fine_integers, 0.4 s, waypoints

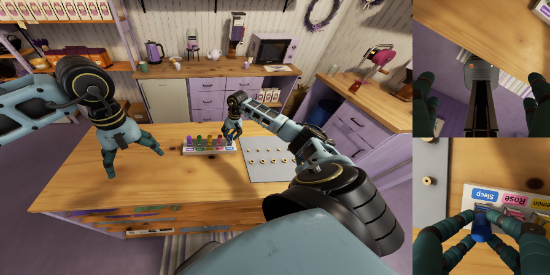R 471 -427 100, 0 0 -100, 36 93 0, 13, tips 18 -15 131, 19 14 131, -19 14 131, -19 -14 131. L 409 8 313, 0 0 -100, 0 -100 0, 112, tips 19 66 131, 19 -66 131, -19 -66 131, -19 66 131. Head -33 47. Camera 112 -37 636, 57 -37 -73, -54 -84 0
47129,-42700,9967,5679,30886,19,1279,1847,-1481,13148,1857,1418,13130,-1857,1450,13147,-1857,-1438,13104,40876,804,31294,-31410,-4,-46,11170,1857,6610,13104,1857,-6609,13104,-1857,-6610,13103,-1857,6613,13102,-5748,8213

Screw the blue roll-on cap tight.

47162,-42734,10457,-11178,29312,18,1263,1867,-1488,13153,1857,1488,13105,-1857,1514,13123,-1857,-1482,13078,40888,808,31288,-31405,-32,-46,11170,1858,6610,13104,1857,-6609,13103,-1857,-6610,13103,-1857,6613,13101,-5741,8214
